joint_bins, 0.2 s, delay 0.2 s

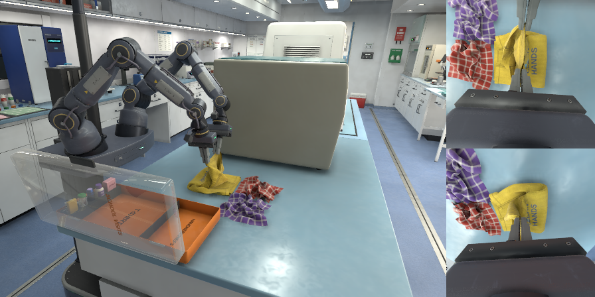R joints -30 56 -15 82 4 42 108, 539 16 139, 8 20 -98, -100 1 -8, 3. L joints 3 45 2 90 7 41 -99, 539 123 139, 8 -44 -90, -100 0 -8, 2. Torso joints 597. Base. Camera 998 -946 579, -35 87 -34, 93 38 2

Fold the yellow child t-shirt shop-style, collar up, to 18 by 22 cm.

117 117 127 158 130 114 135 13 130 114 129 160 128 114 129 0 128 128 128 128
